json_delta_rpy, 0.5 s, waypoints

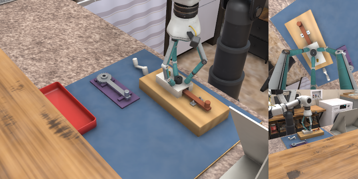R 396 88 88, 0 0 -100, 54 -84 0, 33, tips 0 -23 199, 20 12 199, -20 11 199. Camera 927 555 636, -47 -60 -64, -78 63 -1

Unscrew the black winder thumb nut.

{"arm": {"position": {"x": 0.1, "y": 0.1, "z": 0.1}, "rotation": {"roll": 0.0, "pitch": -0.1, "yaw": 0.0}, "grip": 0.10, "thumb": {"thumb_x": 0.0, "thumb_y": 7.8, "thumb_z": 0.0}, "index": {"index_x": -6.6, "index_y": -4.3, "index_z": 1.0}, "middle": {"middle_x": 4.3, "middle_y": -3.2, "middle_z": 0.2}}}
